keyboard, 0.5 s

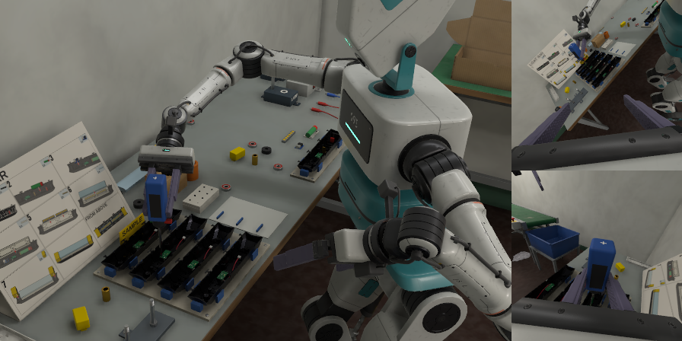R -205 846 1211, -7 43 -90, -100 1 8, 42. L 117 721 879, -53 67 53, 84 34 41, 128. Base. Camera 1009, 1 52 86, 100 -3 0

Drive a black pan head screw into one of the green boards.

R> d1 x10
